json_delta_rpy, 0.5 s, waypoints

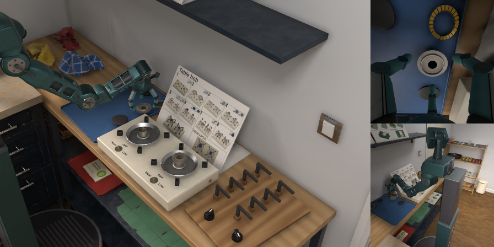R 590 -66 50, 0 0 -100, -50 -87 0, 95, tips 0 -55 153, 48 28 152, -49 28 153. Base. Camera -404 -1516 1343, 51 59 -63, 76 -66 0

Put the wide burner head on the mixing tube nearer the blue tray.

{"arm": {"position": {"x": -0.5, "y": -0.2, "z": -23.1}, "rotation": {"roll": 0.0, "pitch": -0.1, "yaw": 0.0}, "grip": 0.54, "thumb": {"thumb_x": 0.0, "thumb_y": 6.6, "thumb_z": 0.0}, "index": {"index_x": -7.6, "index_y": -5.1, "index_z": 0.0}, "middle": {"middle_x": 6.9, "middle_y": -3.7, "middle_z": 0.0}}, "base": {"forward": 0.1, "left": 0.0, "turn_left": 0.0}}
